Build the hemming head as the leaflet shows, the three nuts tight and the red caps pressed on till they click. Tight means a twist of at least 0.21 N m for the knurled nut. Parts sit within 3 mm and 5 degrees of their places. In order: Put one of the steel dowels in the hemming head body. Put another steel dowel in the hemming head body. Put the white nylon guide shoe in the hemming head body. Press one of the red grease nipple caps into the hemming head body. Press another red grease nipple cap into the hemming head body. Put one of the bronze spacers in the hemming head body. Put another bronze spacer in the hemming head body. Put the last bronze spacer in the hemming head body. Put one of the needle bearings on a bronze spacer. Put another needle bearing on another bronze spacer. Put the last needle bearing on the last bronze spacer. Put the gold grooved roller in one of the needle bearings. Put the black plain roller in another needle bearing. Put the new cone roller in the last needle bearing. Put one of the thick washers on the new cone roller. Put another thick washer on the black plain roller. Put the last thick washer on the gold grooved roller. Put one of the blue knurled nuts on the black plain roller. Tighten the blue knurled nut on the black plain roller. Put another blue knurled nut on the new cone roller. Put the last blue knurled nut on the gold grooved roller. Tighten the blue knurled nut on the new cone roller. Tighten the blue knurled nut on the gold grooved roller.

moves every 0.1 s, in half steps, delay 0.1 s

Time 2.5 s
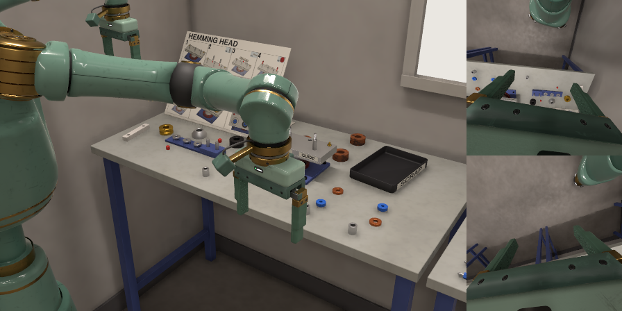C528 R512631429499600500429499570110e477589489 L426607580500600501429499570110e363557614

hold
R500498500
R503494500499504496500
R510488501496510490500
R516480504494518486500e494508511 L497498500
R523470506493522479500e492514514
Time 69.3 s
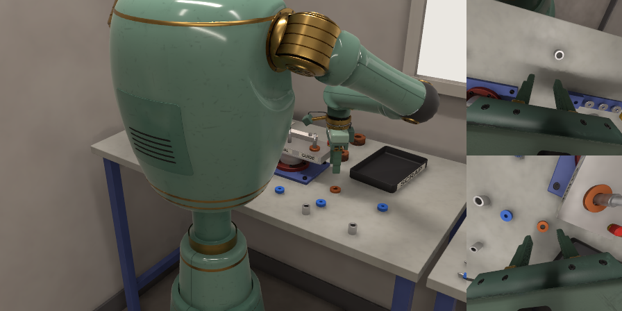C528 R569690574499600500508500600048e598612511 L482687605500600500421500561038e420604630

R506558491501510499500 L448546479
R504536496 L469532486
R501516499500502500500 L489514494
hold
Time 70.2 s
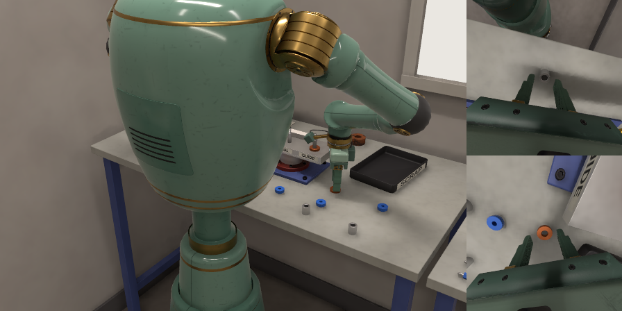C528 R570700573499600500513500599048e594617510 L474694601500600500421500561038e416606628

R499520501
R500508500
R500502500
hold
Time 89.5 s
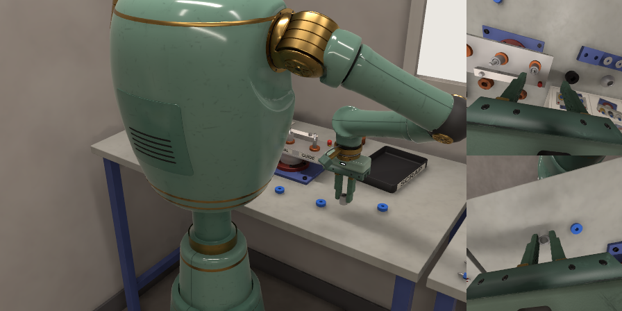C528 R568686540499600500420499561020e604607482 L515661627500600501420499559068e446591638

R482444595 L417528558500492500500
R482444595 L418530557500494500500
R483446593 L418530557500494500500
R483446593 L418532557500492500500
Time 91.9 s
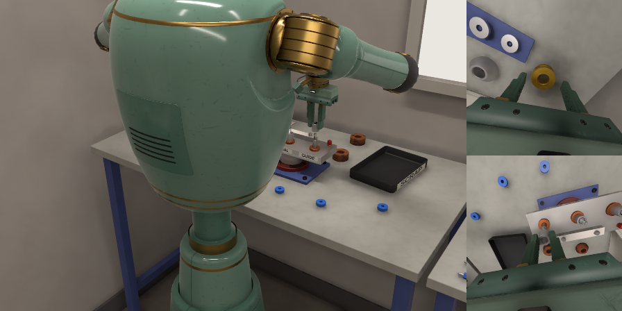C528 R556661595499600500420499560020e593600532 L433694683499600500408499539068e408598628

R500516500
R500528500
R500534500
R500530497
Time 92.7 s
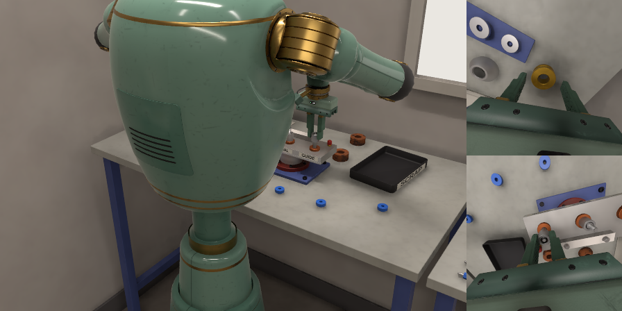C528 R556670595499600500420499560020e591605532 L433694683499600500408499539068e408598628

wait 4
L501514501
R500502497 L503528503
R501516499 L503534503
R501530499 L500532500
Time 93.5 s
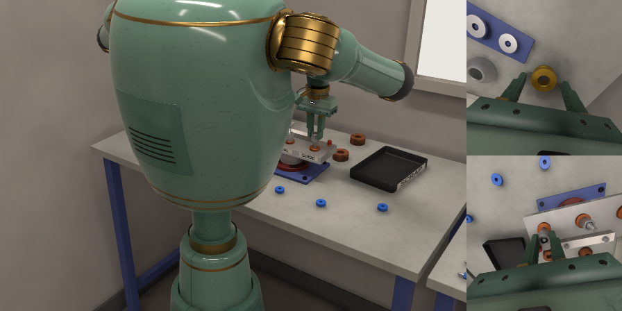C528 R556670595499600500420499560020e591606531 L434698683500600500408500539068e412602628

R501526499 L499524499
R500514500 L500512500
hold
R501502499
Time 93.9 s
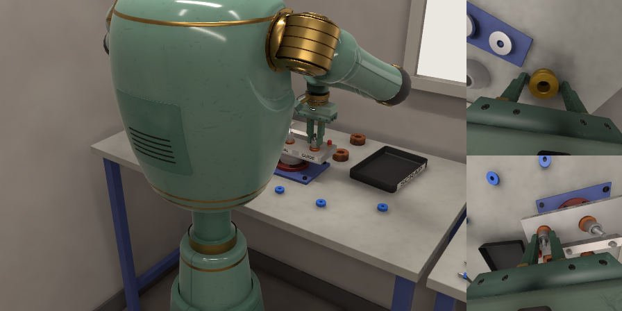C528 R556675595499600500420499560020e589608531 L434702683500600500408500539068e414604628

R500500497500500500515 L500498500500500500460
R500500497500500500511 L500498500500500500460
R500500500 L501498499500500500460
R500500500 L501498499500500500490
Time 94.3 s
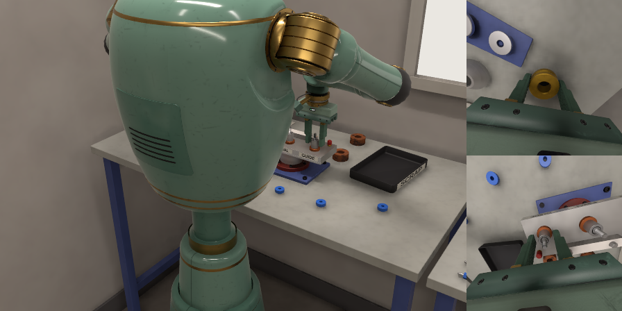C528 R557675595499600500420499560031e590608531 L434702683499600500408499539052e414604628

R499494499 L503494497500500500490
R500470497 L516474487500502500490
R501442493 L534452474e466456506
R506438463 L556440457500502500500e467450507
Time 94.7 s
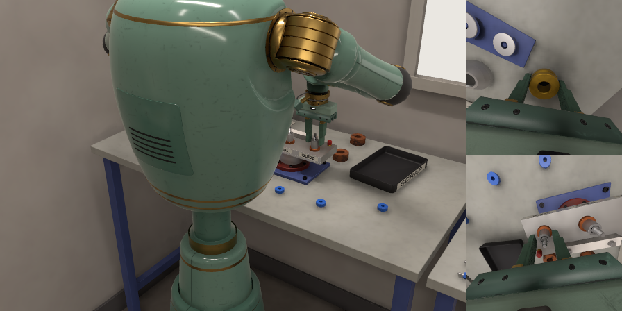C528 R557672595499600500420499560031e590606531 L435700682499600500408499539052e412602628

R511450432 L573440443500504500500
R517484409 L582446438499506499500
R517518401 L585450438499506499500
R515536397 L586452439
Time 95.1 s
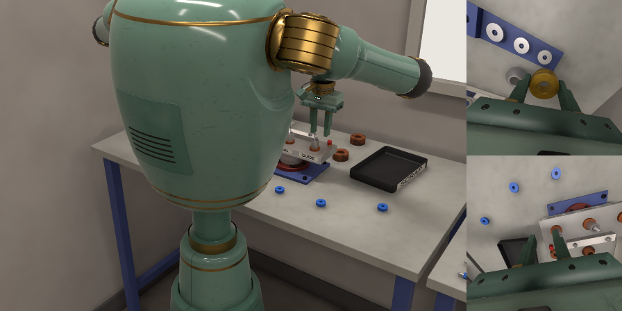C528 R560664580499600501420499560031e601602517 L452687670499600501409499542052e407593630

R517540398 L585452438500504500500
R515540400 L586452436499506499500
R515540402 L586454436499506499500
R513540419 L586454436500506500500
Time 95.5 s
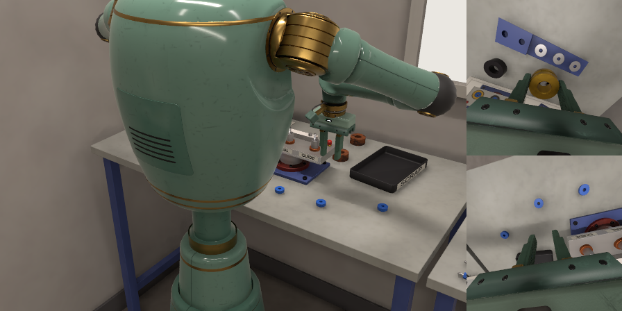C528 R564672559499600501420499560031e605604497 L471678657500600501411499545052e411592632

R510536442 L585454438500506500500e550494518
R506522469 L583454439e555492518
L583454439499504499500e562494517
L585454438499506499500
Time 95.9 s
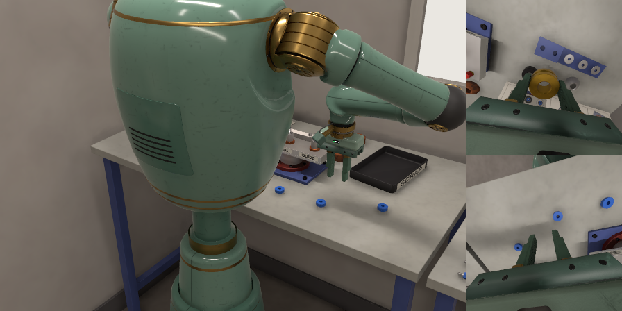C528 R566678549499600500420499560031e605605490 L489668644499600501412499548052e423591636

L585454438500506500500
L583454436500506500500
L583460436500506500500
L586474436500506500500
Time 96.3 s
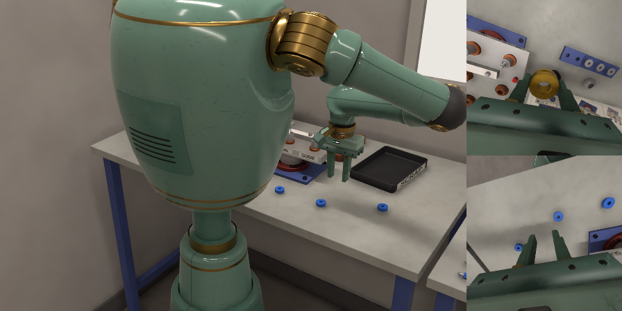C528 R566678549499600500420499560031e605605490 L508659631499600501415499552052e440589638

L589490433499506499500
L590500432499506499500
L590506432500506500500
L589508433500506500500
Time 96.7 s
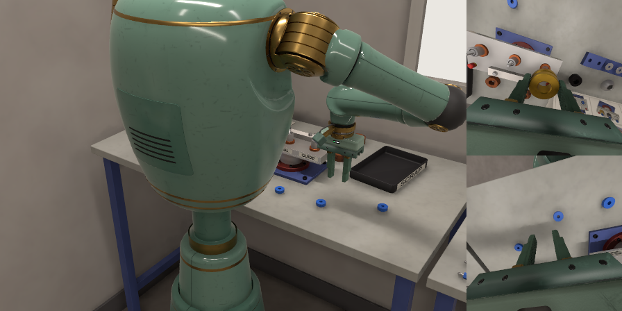C528 R566678549499600500420499560031e605605490 L528658617499600501417499556052e463590634

L588510432500504497500
L588510432500504497500
L588512435500506497500
L575516445500506497500
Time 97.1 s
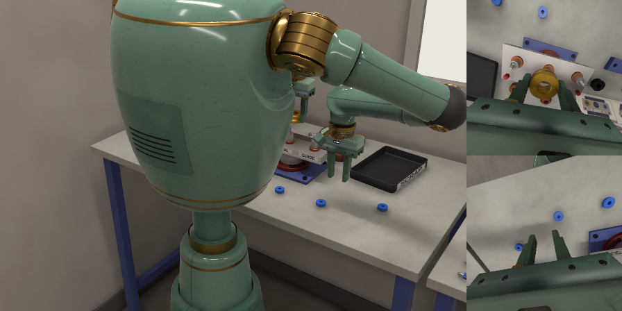C528 R566678549499600500420499560031e605605490 L547660603499600501419499559052e483593623

L556518457
L528512477
L507504493
hold
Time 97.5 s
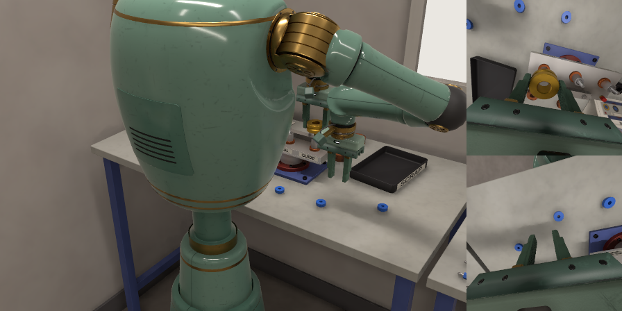C528 R566678549499600500420499560031e605605490 L558664596500600501420499560052e490595617

hold
hold
hold
L499504501
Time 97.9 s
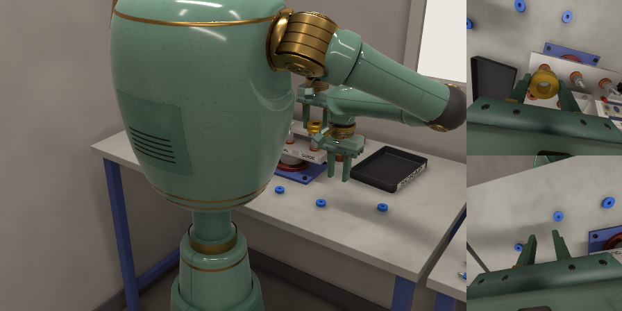C528 R566678549499600500420499560031e605605490 L558664596500600501420500561052e490595617

L499512501499502501500
L499524499
L499532499500500500500
L499530499
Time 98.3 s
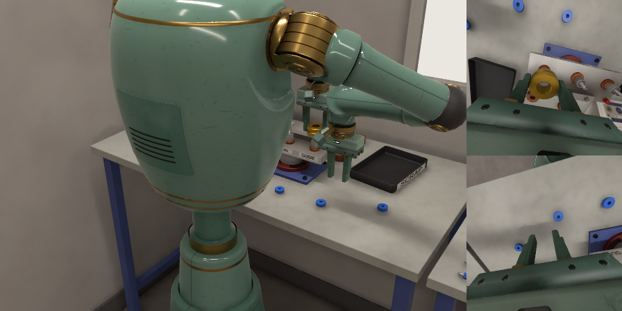C528 R566678549499600500420499560031e605605490 L558668596499600500421499561052e490598615

L499518499
L499508499
hold
hold
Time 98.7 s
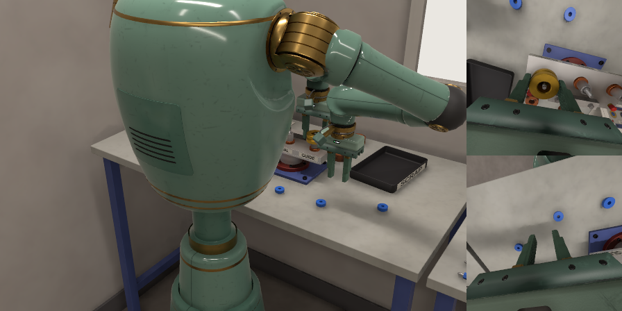C528 R566678549499600500420499560031e605605490 L557672596500600500421499561052e490600614

hold
L499514501
L499528501
L499524499
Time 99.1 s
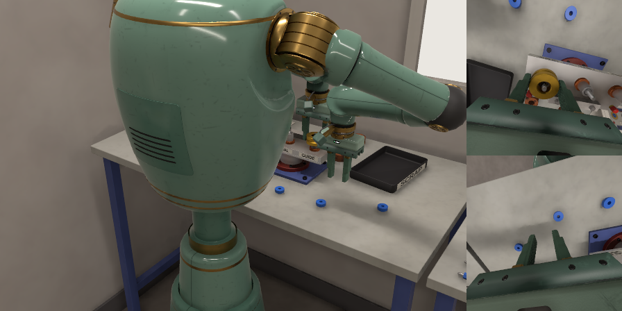C528 R566678549499600500420499560031e605605490 L557675596499600500421499561052e490602613

L499514499501500499514
L500504500501500499511
hold
hold
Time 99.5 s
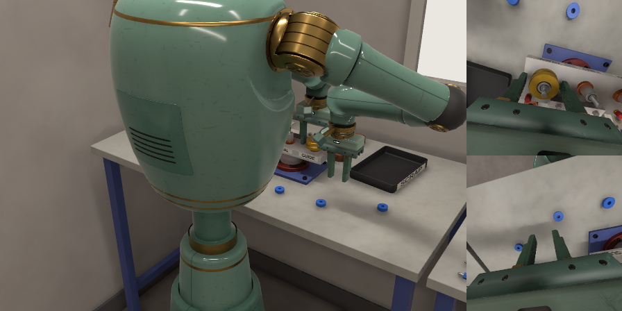C528 R566678549499600500420499560031e605605490 L557677596500600501421499561063e490603612

L499494499500500500505
L497468500
L493440507
L475426526
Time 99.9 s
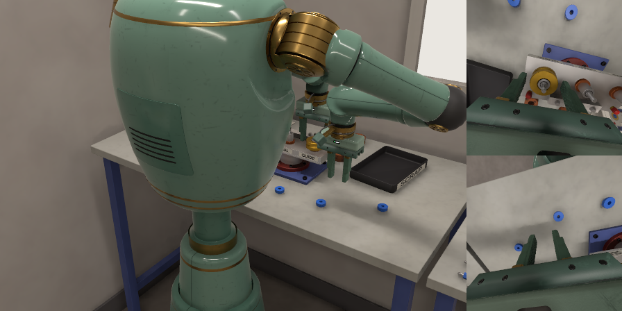C528 R566678549499600500420499560031e605605490 L557671596500600501421500561068e489599616

L455430545
L437446564
L427466574
L422480578
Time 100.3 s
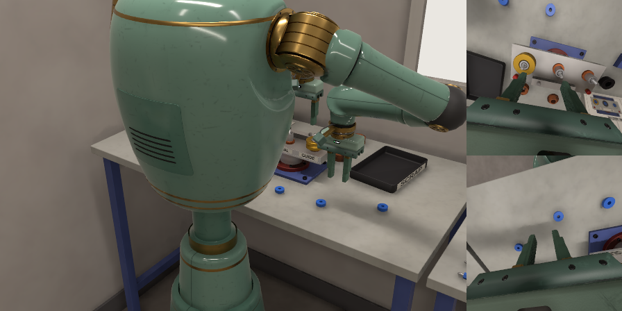C528 R566678549499600500420499560031e605605490 L544659608501600501421500561068e476592628

L421486579
L421492579
L421498579
L422508578
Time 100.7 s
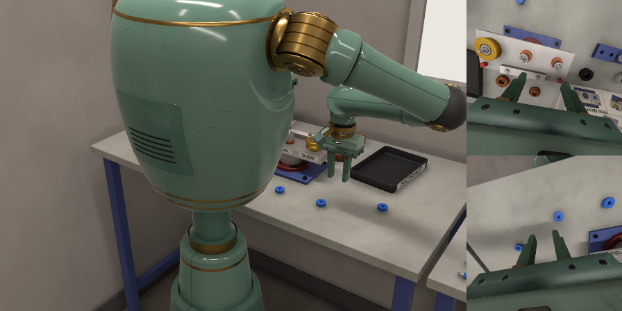C528 R566678549499600500420499560031e605605490 L527657625501600501421500561068e457590636

L425520575
L434546564
L445570555
L451584550
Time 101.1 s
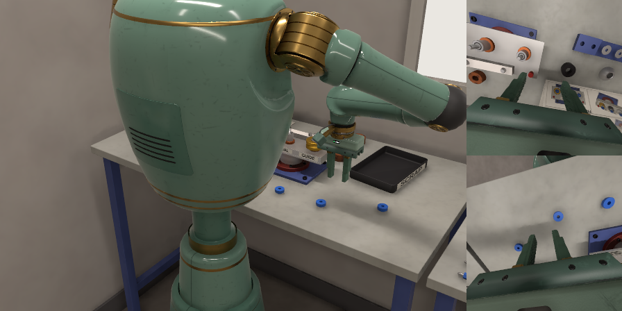C528 R566678549499600500420499560031e605605490 L513667639500600500421500561068e443594637

L452586548
L451586547
L453584544
L463574537
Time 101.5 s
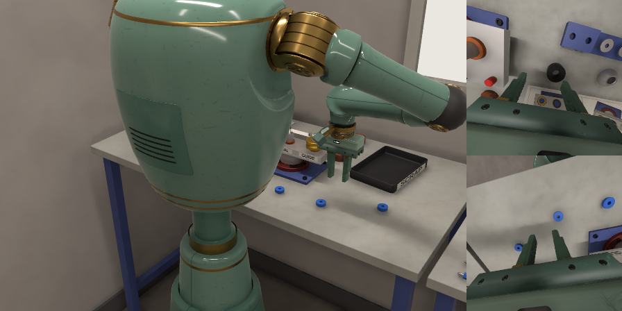C528 R566678549499600500420499560031e605605490 L502685649500600500421500561068e438602634

L475560526
L487534513
hold
L500500500
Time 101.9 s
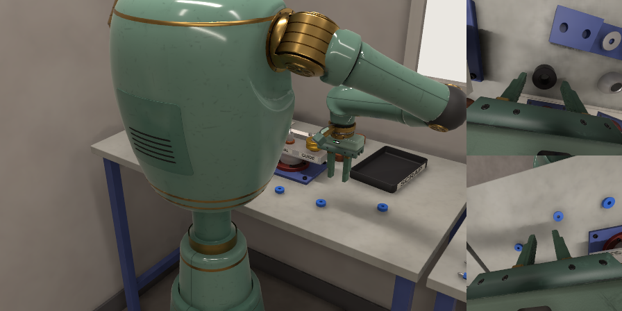C528 R566678549499600500420499560031e605605490 L499694653500600500421500561068e438606632

hold
hold
L501526501
L500548503
L501538501
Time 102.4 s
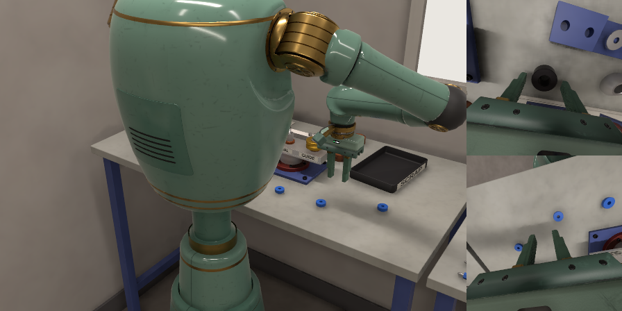C528 R566678549499600500420499560031e605605490 L499699653500600500421500561068e440609631

L501516501
hold
L499500499
L499498499500500500460
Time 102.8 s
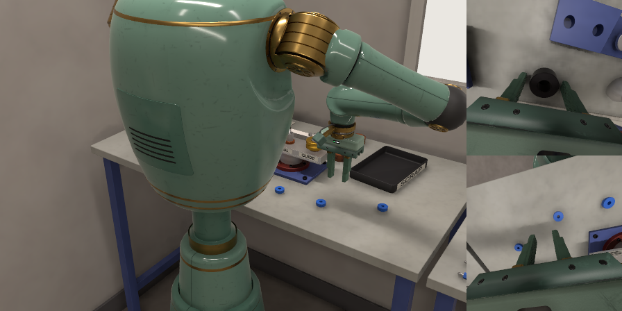C528 R566678549499600500420499560031e605605490 L499701653500600500421500561068e441610630

L500500500500500500460
L500500500500500500460
L500500500500500500490
L501494499500500500490
L508470491500500500490
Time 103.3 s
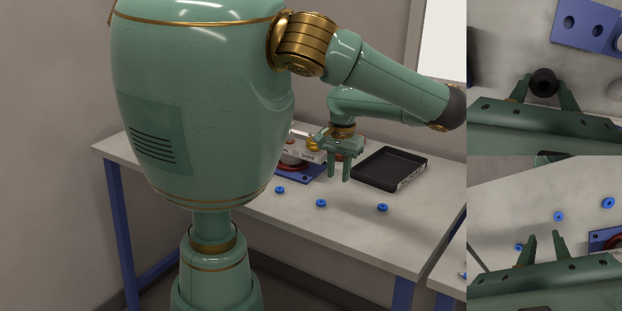C528 R566678549499600500420499560031e605605490 L499701653500600500421500561052e441610630

L517442483
L527420470
L534406460
L538404456
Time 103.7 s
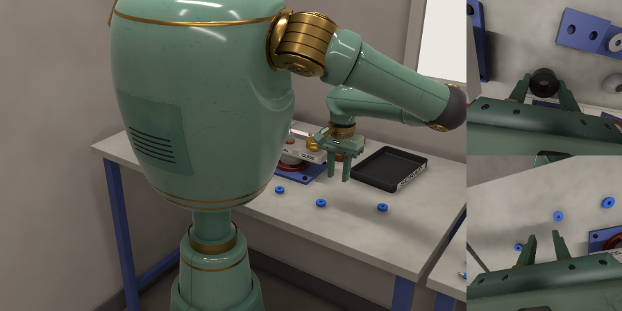C528 R566678549499600500420499561031e605605490 L503688649500600501421500561052e439603633

L541406456
L542406455
L542408452
L547414448
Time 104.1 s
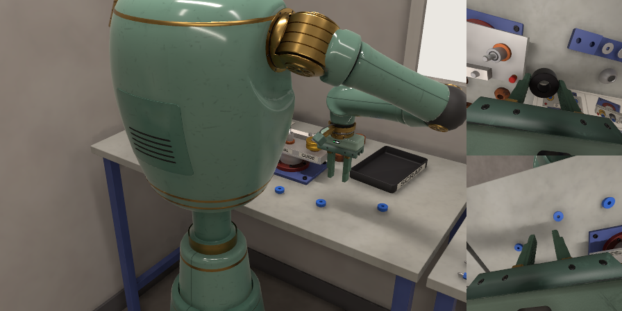C528 R566678549499600500420499560031e605605490 L512669639500600501421499561052e443595637

L552426442
L561454431
L569486422
L572508419
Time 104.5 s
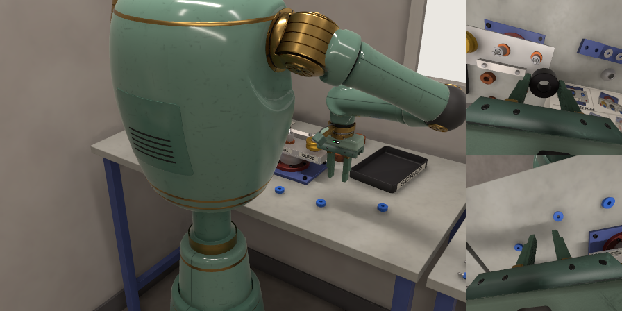C528 R566678549499600500420499560031e605605490 L524657626499600500421499561052e456591636

L569516422
L556522432
L541524450
L521514473
